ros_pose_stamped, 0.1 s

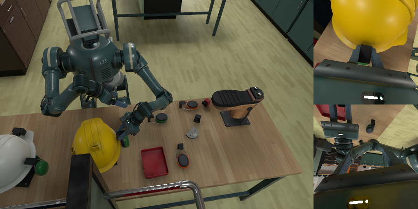R 397 138 354, -15 64 -75, -89 -43 -19, 92. L 487 117 186, 13 -65 -75, -98 -20 0, 32. Base. Camera 1004 187 1087, -60 13 -79, 16 99 4
right_pose: {position: {x: 0.3972, y: 0.1381, z: 0.3543}, orientation: {x: -0.809, y: 0.470, z: 0.242, w: 0.258}}
right_gripper: {position: 0.0921}
left_pose: {position: {x: 0.4874, y: 0.1168, z: 0.1862}, orientation: {x: 0.724, y: -0.590, z: 0.276, w: 0.225}}
left_gripper: {position: 0.0315}
base: {forward: 0.0000, left: 0.0000, turn_left: 0.000}

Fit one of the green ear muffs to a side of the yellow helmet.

right_pose: {position: {x: 0.3984, y: 0.1382, z: 0.3541}, orientation: {x: -0.809, y: 0.470, z: 0.242, w: 0.258}}
left_pose: {position: {x: 0.4875, y: 0.1166, z: 0.1744}, orientation: {x: 0.727, y: -0.591, z: 0.267, w: 0.222}}
left_gripper: {position: 0.0002}
